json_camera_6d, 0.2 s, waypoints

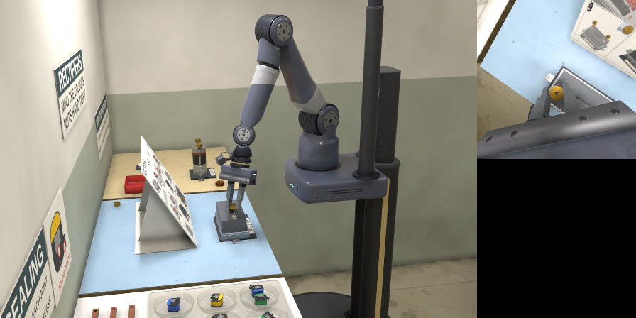R -15 145 1669, -15 99 4, -85 -15 50, 24. Base. Camera 771, -2 -95 -31
{"arm": {"position": [-0.015, 0.145, 1.669], "rotation": [-0.497, -0.043, -0.866, -0.854, -0.149, 0.498], "gripper": 0.024}, "base": [0.000, 0.000, 0.000]}

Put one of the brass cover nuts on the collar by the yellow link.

{"arm": {"position": [-0.014, 0.152, 1.674], "rotation": [-0.497, -0.044, -0.866, -0.854, -0.149, 0.498], "gripper": 0.001}, "base": [0.000, 0.000, 0.000]}
